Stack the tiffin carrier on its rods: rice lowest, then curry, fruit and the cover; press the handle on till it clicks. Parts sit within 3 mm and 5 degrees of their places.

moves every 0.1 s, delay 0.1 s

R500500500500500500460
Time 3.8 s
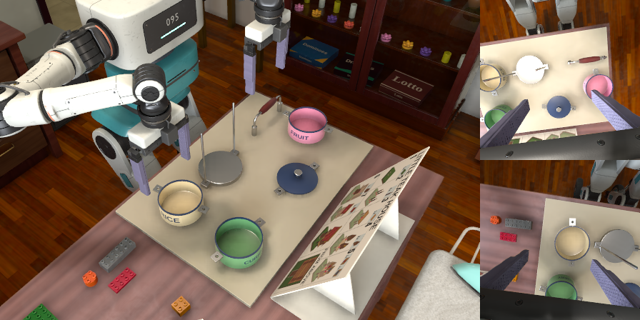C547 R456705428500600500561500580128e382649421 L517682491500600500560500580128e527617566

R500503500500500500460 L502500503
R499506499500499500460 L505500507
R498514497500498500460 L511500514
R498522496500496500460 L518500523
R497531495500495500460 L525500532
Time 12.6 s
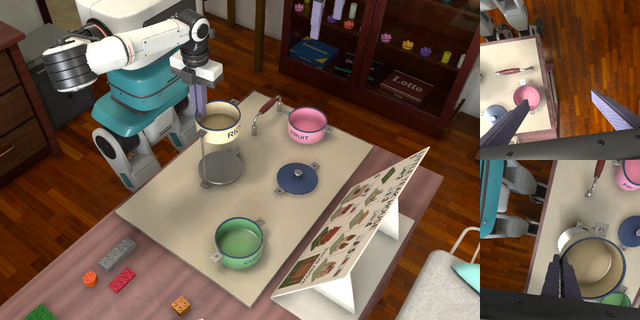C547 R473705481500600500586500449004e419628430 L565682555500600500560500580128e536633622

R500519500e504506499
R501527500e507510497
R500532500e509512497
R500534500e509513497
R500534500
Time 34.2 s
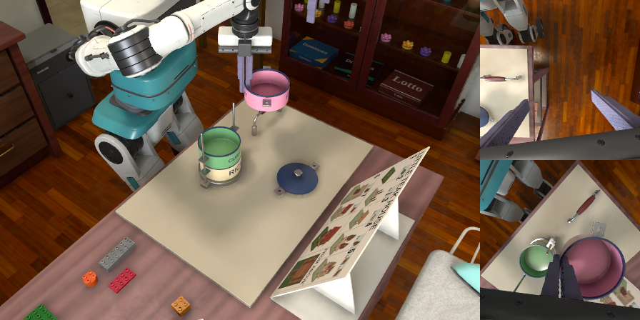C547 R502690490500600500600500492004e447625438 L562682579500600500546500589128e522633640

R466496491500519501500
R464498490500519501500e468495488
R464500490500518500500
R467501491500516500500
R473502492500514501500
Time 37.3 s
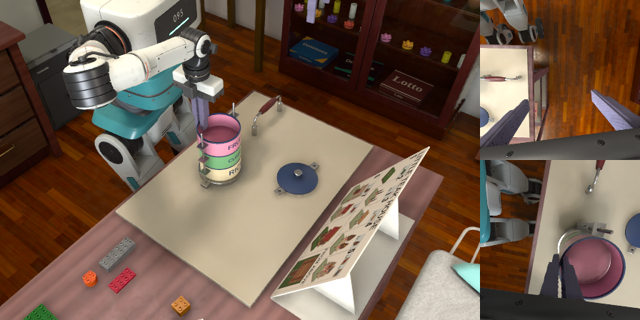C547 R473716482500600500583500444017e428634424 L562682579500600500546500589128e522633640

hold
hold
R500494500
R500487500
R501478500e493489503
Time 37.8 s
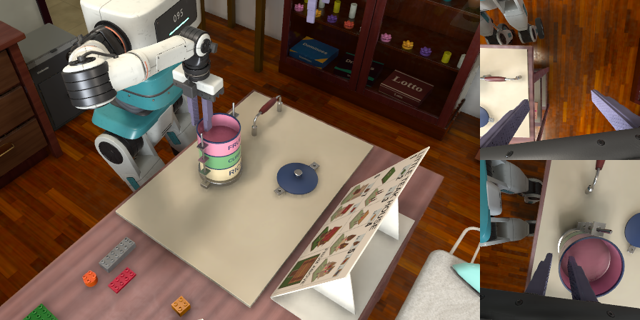C547 R473714482500600500583500444032e428633424 L562682579500600500546500589128e522633640

R503471499500500500518
R511471497
R522478494500502500500
R535488491500504500500
R545496488500504500500e525498510
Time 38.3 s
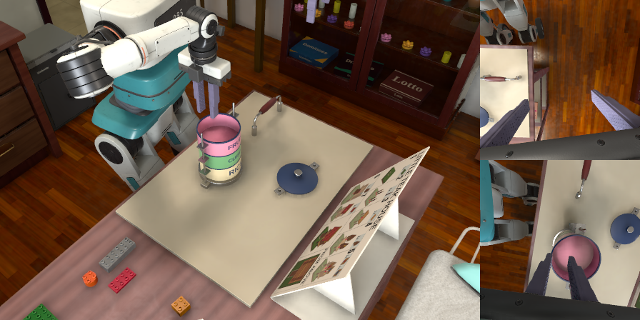C547 R480701480500600500582500443038e427628426 L562682579500600500546500589128e522633640

R550500486500504500500e529499512
R551501486500505500500
R551505486500505500500
R550511486500505499500
R548519487499505499500
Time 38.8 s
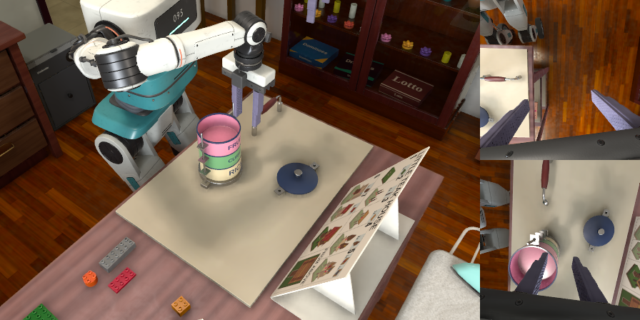C547 R507702473499600501577502436050e443629432 L562682579500600500546500589128e522633640

R545526488499505499500
R542533489500505499500e528517514
R539537489500505498500
R537539490499505499500
R534540491499505499500
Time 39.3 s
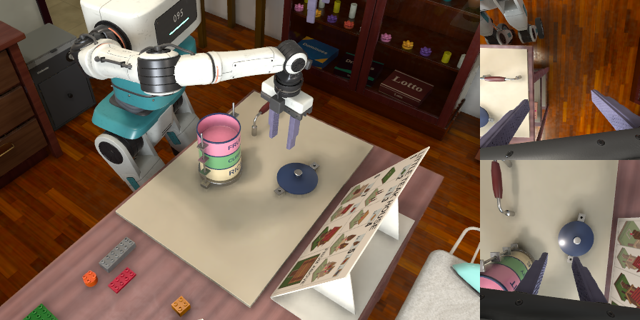C547 R530718467499600501570501429050e459639440 L562682579500600500546500589128e522633640

R527538493499504499500
R520534495500503499500
R512525497500502499500
R506516498499502499500
R502508499
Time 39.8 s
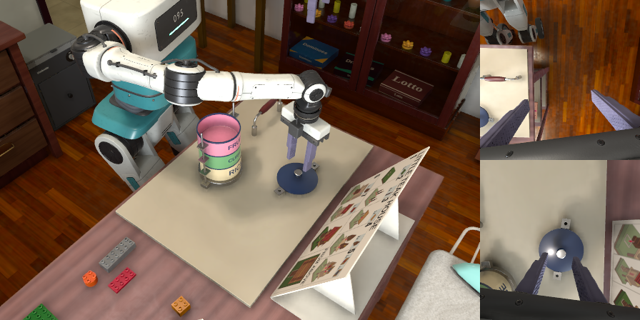C547 R541735464499600500566501425050e470652447 L562682579500600500546500589128e522633640

R500502500500500499500
R500500500
hold
R500501500
R500505500
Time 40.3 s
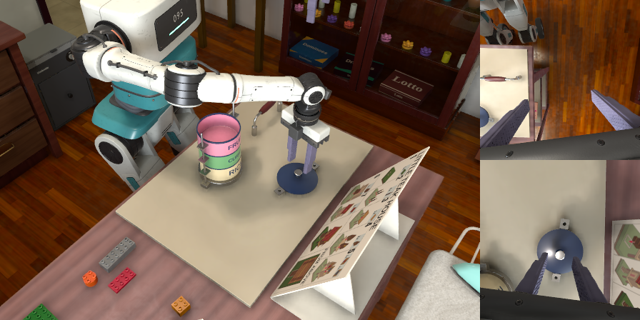C547 R542736464500600500566500424050e470653447 L562682579500600500546500589128e522633640

R500511500
R500519500
R500523500
R500520500
R500514500
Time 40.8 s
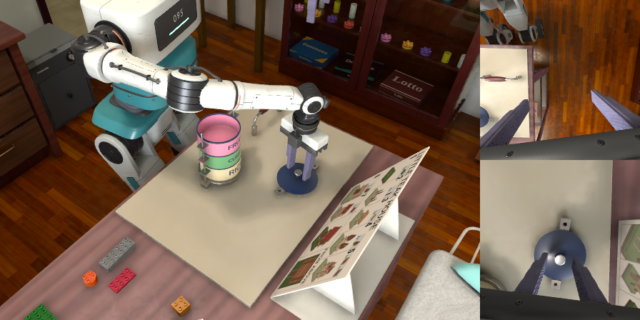C547 R542745464500600500566500424050e471657447 L562682579500600500546500589128e522633640

hold
R500502500
R500500500500501500460
R500500500500501500460
R500500500500500500460
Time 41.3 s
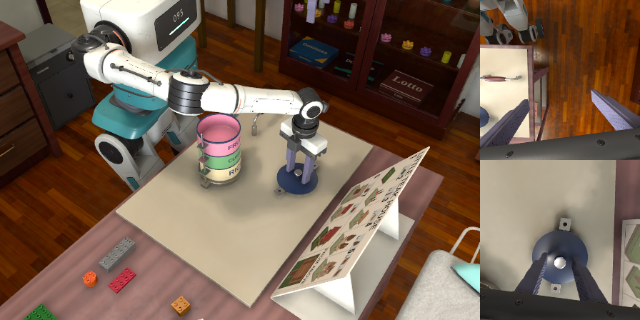C547 R542747464500600500565500424050e471659447 L562682579500600500546500589128e522633640

hold
R500500500500500500465
hold
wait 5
R500495500
R499488500
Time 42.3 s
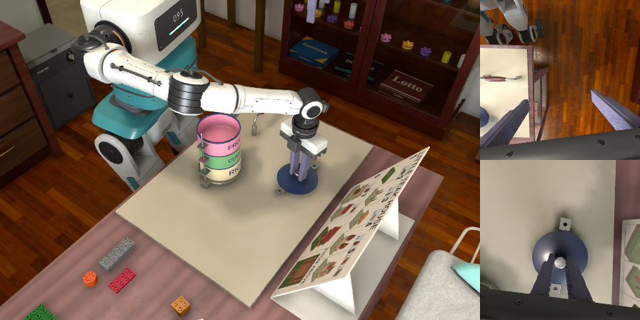C547 R542747464500600500565500424022e471659447 L562682579500600500546500589128e522633640

R498476500500499500500
R496466501500498500500
R491457502500497500500
R484453503500496500500e485469490
R479452504500495500500e481468489
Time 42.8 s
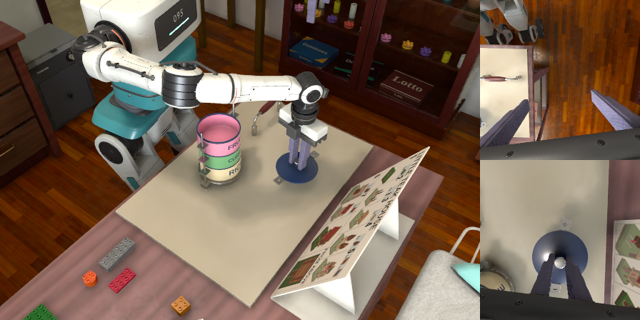C547 R539733464500600500567500426022e468650445 L562682579500600500546500589128e522633640

R475453504500495501500e479471489
R473454504500496501500e477474489
R472455505500496501500e476476490
R468459506501495501500e475478490
R464462507501495501500
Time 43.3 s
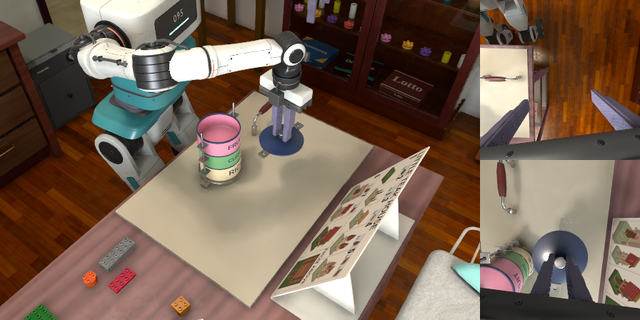C547 R526708466501600499573499432022e456635439 L562682579500600500546500589128e522633640

R459468507500495501500
R455474508500495501500
R452482509500495501500
R452489509500495501500
R455495508500496501500e470497489
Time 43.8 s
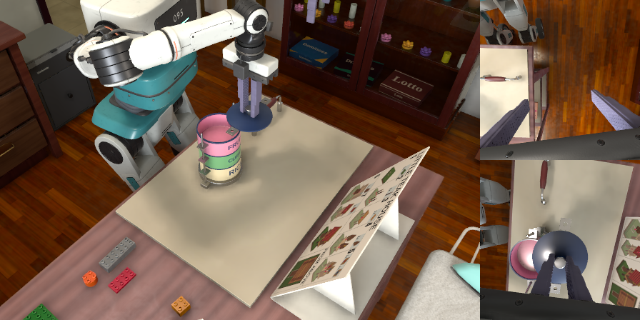C547 R503692471501600500579499439022e439627431 L562682579500600500546500589128e522633640

R462499507501497501500e474499491
R474501505501498501500
R485501503
R493501501500499501500
hold
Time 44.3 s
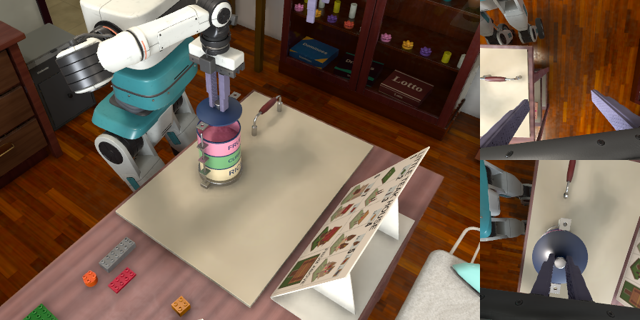C547 R486691474500600500582500443022e427626427 L562682579500600500546500589128e522633640

hold
hold
R500505501
R500510501
R500511500
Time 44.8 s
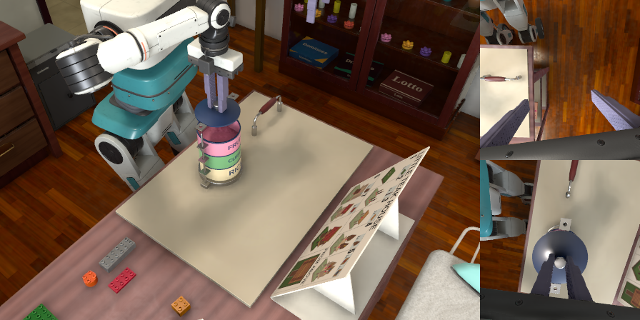C547 R485693474500600500583500444022e427627427 L562682579500600500546500589128e522633640

R500511500
R500510500
R500508500
R500509500
R500512500
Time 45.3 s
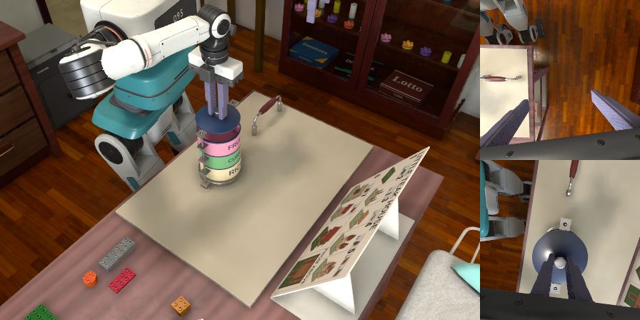C547 R485698474500600500583500444022e428629426 L562682579500600500546500589128e522633640

R500514500
R500514500
R500511500e500501499
R500507500500501500528
R500503500
